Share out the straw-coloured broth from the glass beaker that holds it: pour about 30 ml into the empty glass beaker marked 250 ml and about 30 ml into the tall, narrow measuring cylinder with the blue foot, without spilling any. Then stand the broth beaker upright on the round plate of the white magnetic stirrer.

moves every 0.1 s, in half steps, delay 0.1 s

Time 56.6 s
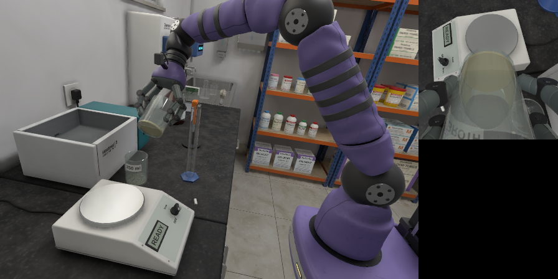C524 R473552396482582446405500531055t519465646i518536646m482531646r482467646e547488376

R554458526495518503500
R548472524496516502500
R537486518496512502500
R526496512496508502500
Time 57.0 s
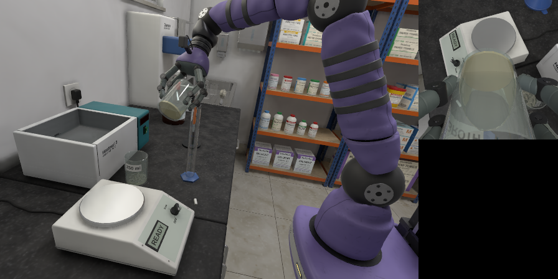C524 R484543401474580446410500544055t519465646i518536646m482531646r482467646e559481375

R514498507
hold
hold
hold
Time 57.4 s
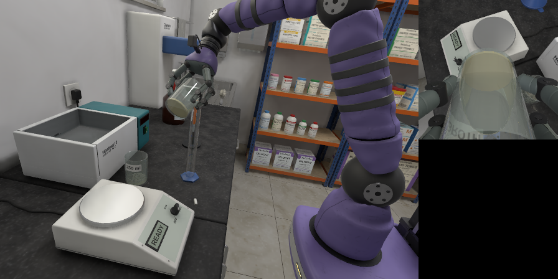C524 R488542403470578446412500548055t519465646i518536646m482531646r482467646e562480375

hold
hold
hold
hold
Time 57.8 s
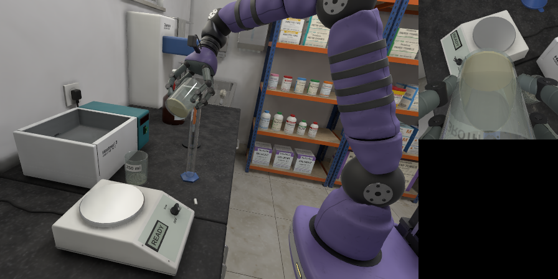C524 R488542403470578446412500548055t519465646i518536646m482531646r482467646e562480375

hold
hold
hold
hold
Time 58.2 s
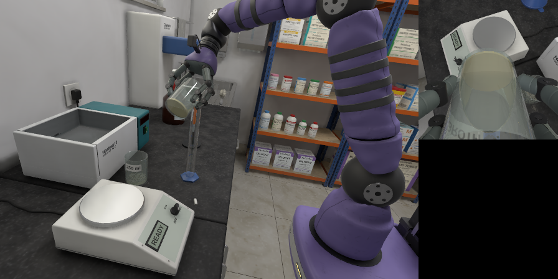C524 R488542403470578446412500548055t519465646i518536646m482531646r482467646e561480375

hold
hold
hold
hold
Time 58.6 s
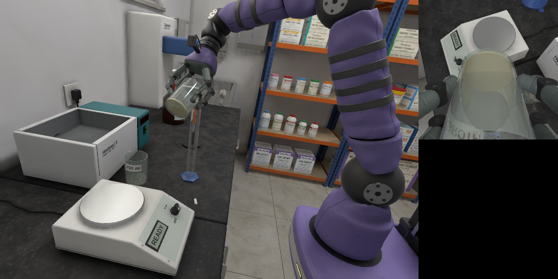C524 R488542403470578446412500548055t519465646i518536646m482531646r482467646e561480375

hold
hold
hold
hold
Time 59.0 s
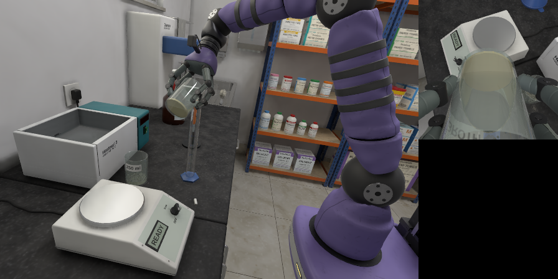C524 R488542403470578446412500548055t519465646i518536646m482531646r482467646e561480375

hold
hold
hold
hold
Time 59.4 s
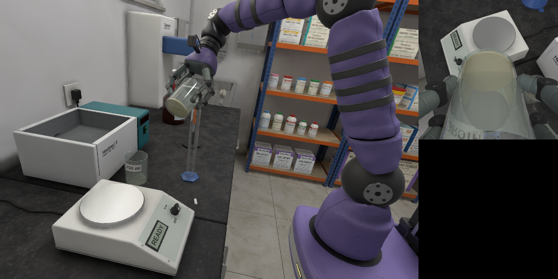C524 R488542403470578446412500548055t519465646i518536646m482531646r482467646e561480375

hold
hold
hold
hold
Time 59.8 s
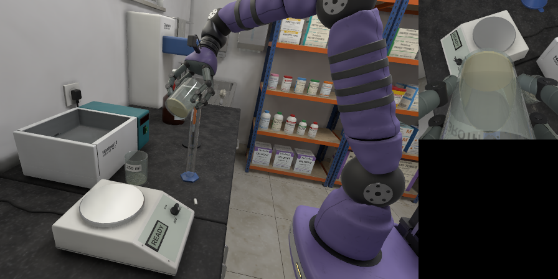C524 R488542403470578446412500548055t519465646i518536646m482531646r482467646e561480375

hold
hold
hold
hold
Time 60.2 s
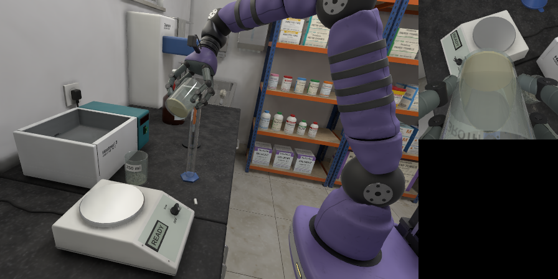C524 R488542403470578446412500548055t519465646i518536646m482531646r482467646e561480375

hold
R501502502493500503500
R502506504485500507500
R503512505483500510500
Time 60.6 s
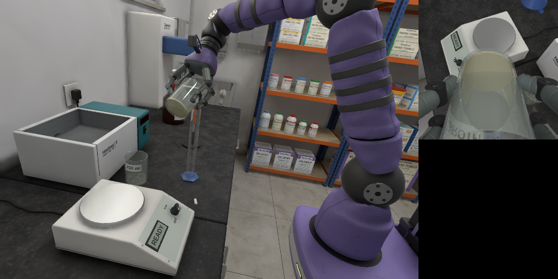C524 R488542403469577444412500548055t519465646i518536646m482531646r482467646e561480376

R501516502483500510500
R501512502483500510500
R502508504483500510500
R503502503487500506500
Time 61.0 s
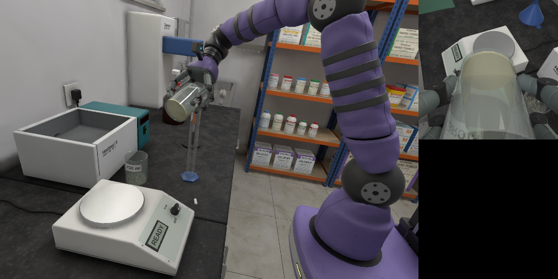C524 R488545403464566435412500548055t519465646i518536646m482531646r482467646e559482380

R502498504491500504500
R500496500493500503500
R501498502495500503500
R503498501495500503500
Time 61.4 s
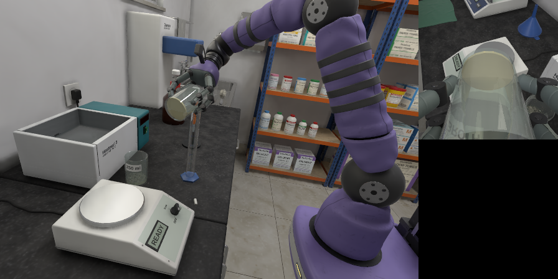C524 R488545404462560430412500548055t519465646i518536646m482531646r482467646e558483383

R503496501494500505500
R501496502494500505500
R501498502495500503500
R501498502495500503500
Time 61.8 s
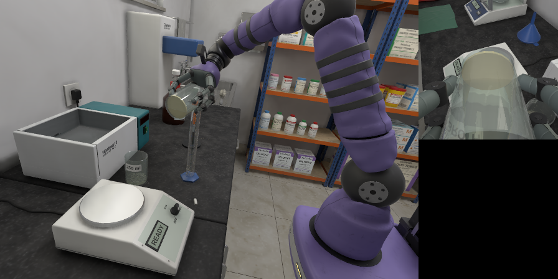C524 R489544404460555427412500548055t519465646i518536646m482531646r482467646e558484384

R503496501495500503500
R503496501495500503500
R500498500495500503500
R501498502495500503500
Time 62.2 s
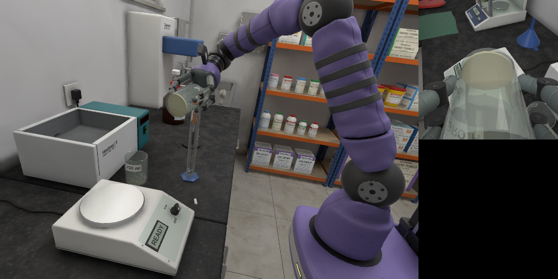C524 R489544404459551425412500548055t519465646i518536646m482531646r482467646e558485386

R501498502495500503500
R503498501495500503500
R503498501497500503500
R501498502497500503500
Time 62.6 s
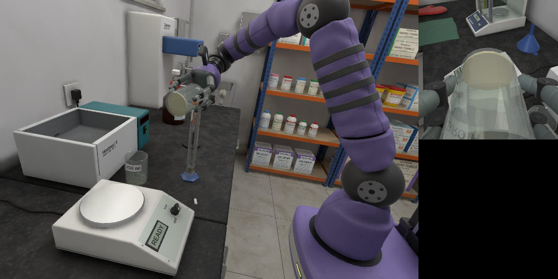C524 R489543404458547423412501548055t519465646i518536646m482531646r482467646e557485387

R500498500496500502500
R500498500
hold
hold
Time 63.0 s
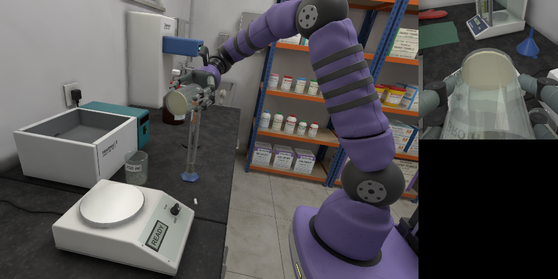C524 R489543404457545422412500548055t519465646i518536646m482531646r482467646e557486388

hold
hold
R500500500502500499500
R499502498507500497500
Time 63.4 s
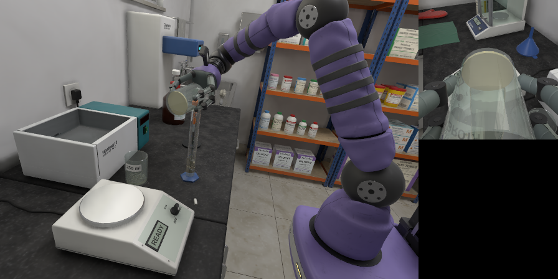C524 R489543404457545422412500548055t519465646i518536646m482531646r482467646e557486388

R498502496512500492500
R499500494519500489500
R497500493525500487500e505486467
R495496489526500486500
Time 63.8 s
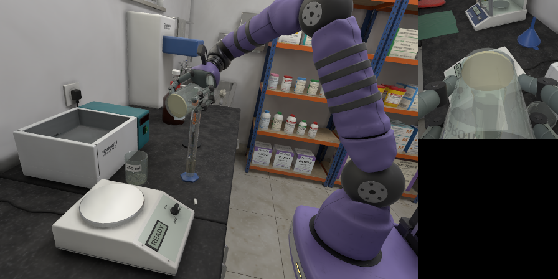C524 R489544404459552425412501548055t519465646i518536646m482531646r482467646e558484385

R492490488526500486500
R492484482528500485500
R486482474530500484500
R479490463532498483500
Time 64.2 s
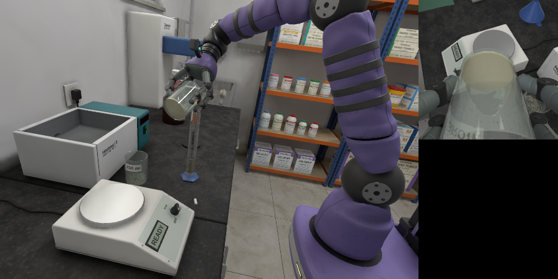C524 R487543401467573440412501548055t519465646i518536646m482531646r482467646e560481377

R475500459532498483500
R470506454532498483500
R468514449532498483500
R463522444532498483500
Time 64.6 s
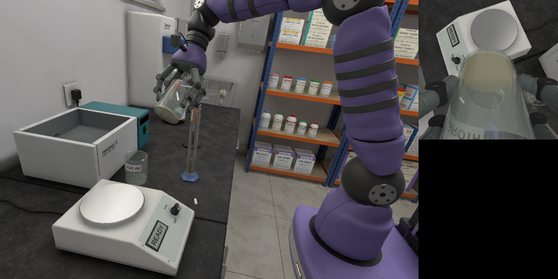C524 R482543393479589459412500547055t519465646i518536646m482531646r482467646e561479368

R463526442532498483500
R463530442531498486500
R464532442531496486500
R464536440532496483500
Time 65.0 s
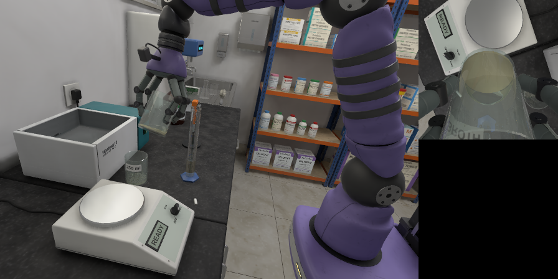C524 R474549381491598482411500546055t519465646i518536646m482531646r482467646e556481360

R461540439530498484500
R462544441531498486500
R464548442531496486500e447546436
R464554442531496486500
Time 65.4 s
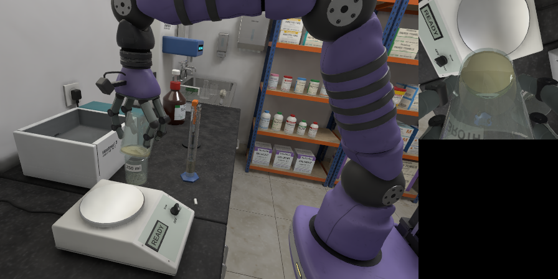C524 R466558369503600506410500544055t519465646i518536646m482531646r482467646e545487349

R465558443529496487500
R473554455524498489500
R481550467518498492500
R486542480511498495500
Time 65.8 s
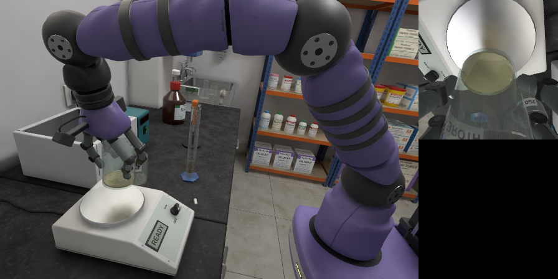C524 R459570357513595527409501541055t519465646i518536646m482531646r482467646e533500336

R492534488506500499500
R497524495504500500500
R499516498
R499512498
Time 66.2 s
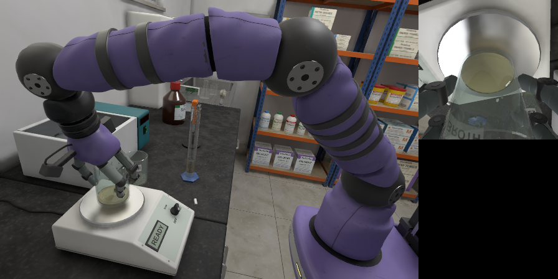C524 R457578354515593534409500541055t519465646i518536646m482531646r482467646e529506331

R500508500
R502504499
hold
R500498500
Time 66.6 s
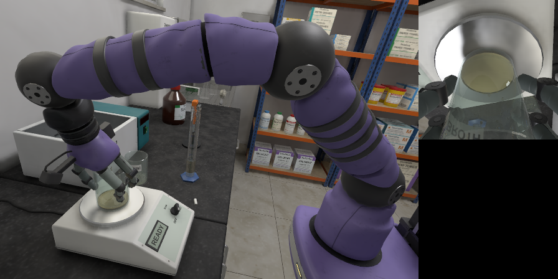C524 R457581354515593534409500541055t519465646i518536646m482531646r482467646e529507331

hold
hold
hold
Rt500512498i500483497m500484497r500516497
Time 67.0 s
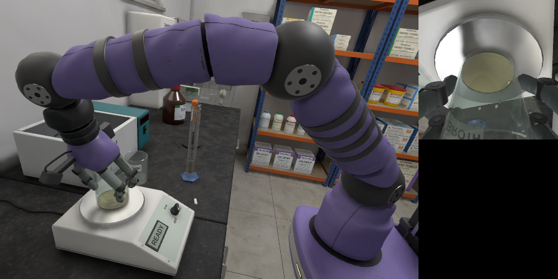C524 R456581354515593534409500541055t519465646i518536646m482531646r482467646e529507331

Rt500501500i500499500m500499500r500501500
Rt500499500i500501500m500501500r500499500
Rt500498500i500501500m500501500r500499500
Rt500498500i500501500m500501500r500499500
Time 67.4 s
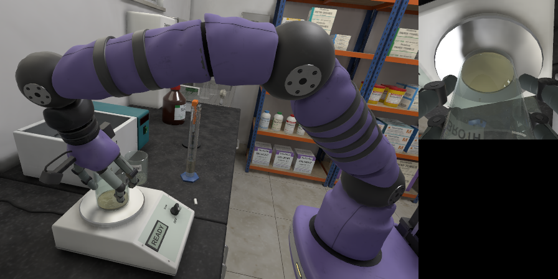C524 R456581354515593534409500541059t519463647i518538647m482534646r482465646e529507331

Rt500498500i500502500m500502500r500498500
Rt499492500i500508500m500511500r500490500
Rt499487500i500513500m500516500r500484500
Rt499484500i500516500m500519500r500482500
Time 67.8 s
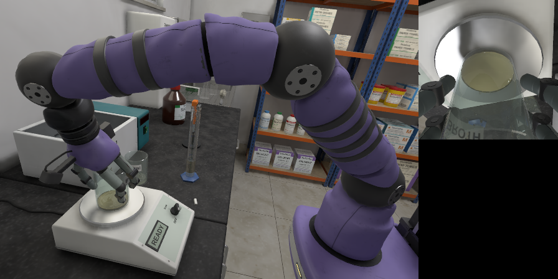C524 R456581354515593534409500541066t519459647i518541647m482537647r482462646e529507331

Rt500488500i500513500m500515500r500486500
hold
Ri500503500
hold
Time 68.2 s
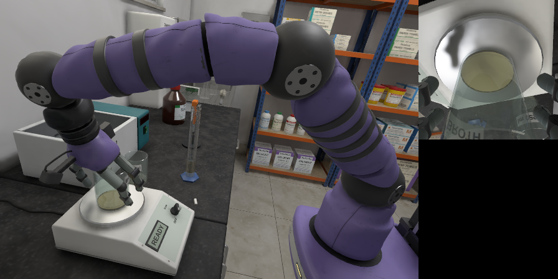C524 R456581354515593534409500541099t518443647i518557647m482557647r482443647e529507331

hold
hold
hold
hold
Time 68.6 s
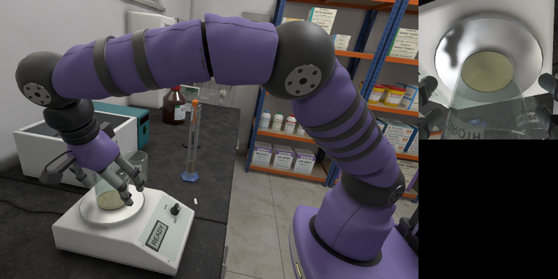C524 R456581354515593534409500541100t518442647i518558647m482558647r482442647e529507331

hold
hold
hold
hold
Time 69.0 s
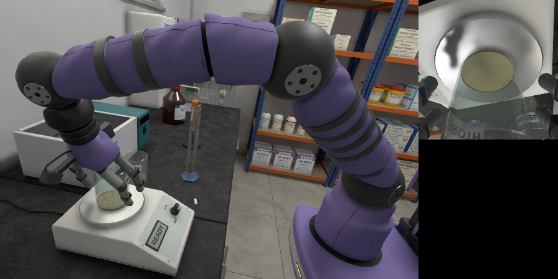C524 R456581354515593534409500541100t518442647i518558647m482558647r482442647e529507331

hold
R500490500
R500476500
R503456501
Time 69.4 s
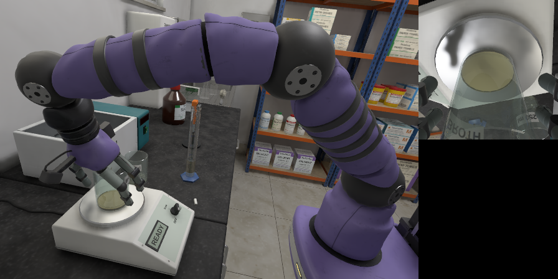C524 R456580354515593534409500541100t518442647i518558647m482558647r482442647e529507331

R503436501
R504422500
R509414500
R518408501
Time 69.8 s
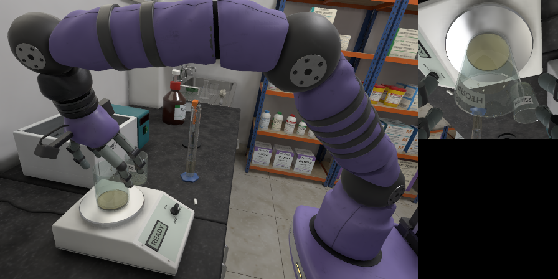C524 R457569354515593534409500541100t518442647i518558647m482558647r482442647e531504333

R527410501
R538424500
R547444501
R549466502
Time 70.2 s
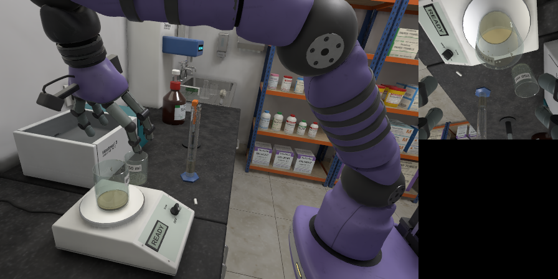C524 R463548354515593534409500541100t518442647i518558647m482558647r482442647e536497335

R540484501
R527494501501500497500
hold
hold
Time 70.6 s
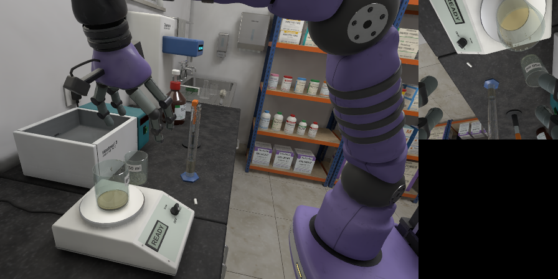C524 R471543354515593534409500541100t518442647i518558647m482558647r482442647e545490335

hold
hold
hold
hold
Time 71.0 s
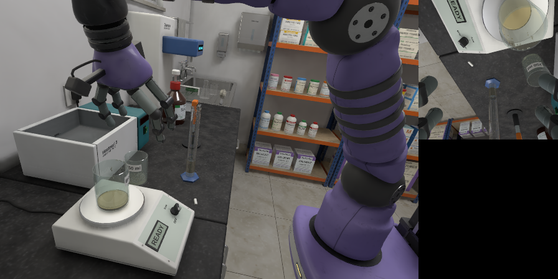C524 R471543354516593534409500541100t518442647i518558647m482558647r482442647e545490335

hold
hold
hold
hold
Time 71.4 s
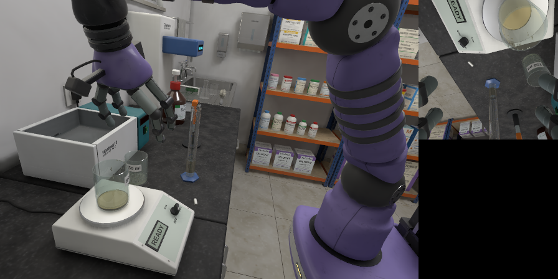C524 R471543354516593534409501541100t518442647i518558647m482558647r482442647e544491335

hold
hold
hold
hold
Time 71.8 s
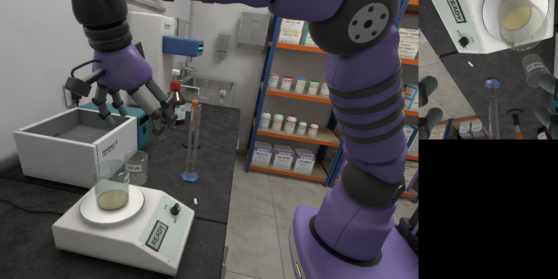C524 R471543354516593534409501541100t518442647i518558647m482558647r482442647e544491335

hold
hold
hold
hold
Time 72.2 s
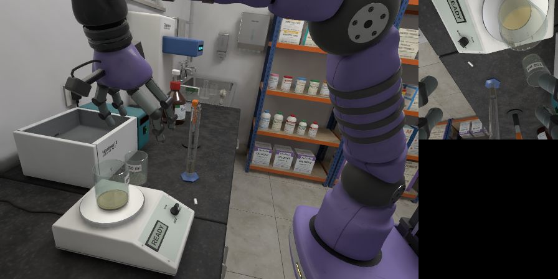C524 R471543354516593534409501541100t518442647i518558647m482558647r482442647e544491335

hold
hold
hold
hold
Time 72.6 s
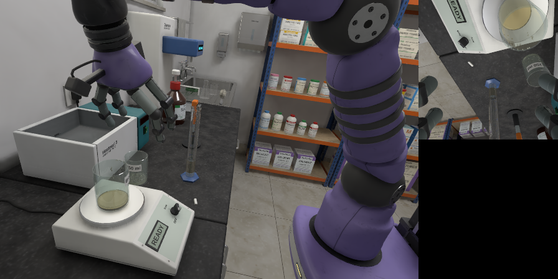C524 R471543354516593534409501541100t518442647i518558647m482558647r482442647e544491335

hold
hold
hold
hold
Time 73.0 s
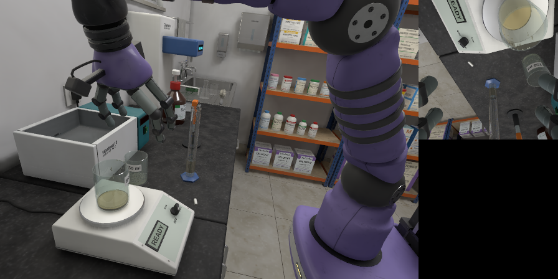C524 R471543354516593534409501541100t518442647i518558647m482558647r482442647e544491335

hold
hold
hold
hold
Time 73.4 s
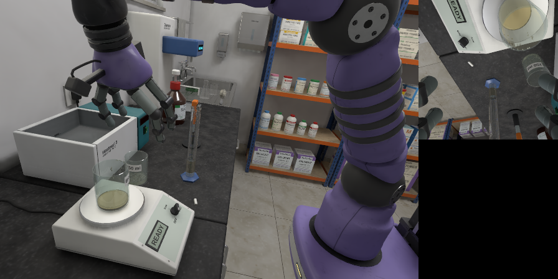C524 R471543354516593534409501541100t518442647i518558647m482558647r482442647e544491335

hold
hold
hold
hold
